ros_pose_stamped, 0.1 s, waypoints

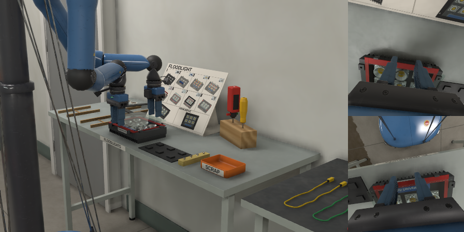R 278 -70 78, -2 -1 -100, 0 100 -1, 40. L 474 -68 83, 2 0 -100, 0 -100 0, 40. Base. Camera -626 -1550 557, 61 75 -26, 77 -63 0
right_pose: {position: {x: 0.2781, y: -0.0696, z: 0.0777}, orientation: {x: 0.002, y: -1.000, z: 0.003, w: 0.009}}
right_gripper: {position: 0.0399}
left_pose: {position: {x: 0.4736, y: -0.0683, z: 0.0826}, orientation: {x: 1.000, y: 0.002, z: 0.010, w: 0.000}}
left_gripper: {position: 0.0400}
base: {forward: 0.0000, left: 0.0000, turn_left: 0.000}

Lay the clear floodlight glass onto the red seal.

right_pose: {position: {x: 0.2849, y: -0.0670, z: 0.0799}, orientation: {x: 0.002, y: -1.000, z: 0.002, w: -0.003}}
right_gripper: {position: 0.0397}
left_pose: {position: {x: 0.4689, y: -0.0658, z: 0.0806}, orientation: {x: 1.000, y: 0.006, z: -0.001, w: 0.000}}
left_gripper: {position: 0.0399}
